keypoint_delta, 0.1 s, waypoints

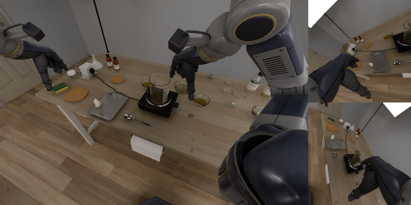R 83 242 310, 0 100 0, -38 0 92, 72, tips 15 -12 123, 15 105 124, 6 44 74, -10 40 66, -22 39 60. L -343 255 371, 1 100 1, 7 1 -100, 92, tips 15 12 123, 19 -106 124, 4 -85 123, -13 -93 123, -28 -99 105. Camera 632, 0 72 69, 100 0 0

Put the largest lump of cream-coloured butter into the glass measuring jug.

R500500500498499504502499496t500500500i500500500m500500501r500500500l500500500 L501500500498499521501500479t500500500i497500500m502541453r502553450l507562471
